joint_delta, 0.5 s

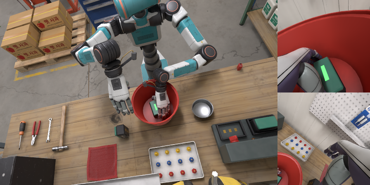R joints 120 24 -73 69 -106 97 -138, 639 -106 384, 0 0 -100, 100 0 0, 93, tips 15 -10 122, 21 103 119, 4 105 123, -13 105 119, -28 101 98. L joints 72 26 -65 106 41 -84 85, 581 -21 55, 1 -35 -94, -99 -16 5, 93, tips 15 17 118, 21 -110 115, 4 -111 120, -13 -113 115, -29 -107 95. Torso joints 316. Camera 925 39 1001, -44 -14 -89, 12 97 -22

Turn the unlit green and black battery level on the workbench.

R400651553600529387531492t500507500i500494502m500493500r500494500l500496503 L557484542498556438486500t500500500i500500500m500500500r500501500l500500500
